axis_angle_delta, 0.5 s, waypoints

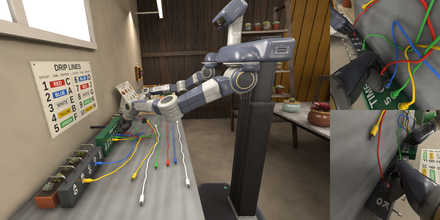R 677 -361 34, 67 -13 -73, 0 99 -17, 0, tips 19 35 106, 20 53 109, 7 45 62, -10 42 56, -22 42 51. L 677 -43 29, 59 22 -77, 4 95 31, 0, tips 19 -36 104, 19 -57 107, 7 -45 63, -10 -43 56, -22 -42 51. Base. Camera 367 846 458, 3 -95 -30, -100 -2 -4

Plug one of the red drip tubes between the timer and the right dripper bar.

right position: 0.3 0.0 -0.1; gripper: 0.1; thumb: 0.0 1.1 -0.5; index: 0.1 -1.3 -0.8; middle: 0.0 -0.1 0.1; ring: 0.0 0.0 0.0; little: 0.0 0.0 0.0
left position: 1.2 0.4 0.1; rotation: 0.10 -0.96 0.27 0.6; thumb: 0.2 -2.0 -1.0; index: 0.3 2.0 -1.2; middle: 0.0 0.0 0.0; ring: 0.0 0.0 0.0; little: 0.1 0.0 -0.1
base: 0.0 0.0 0.0
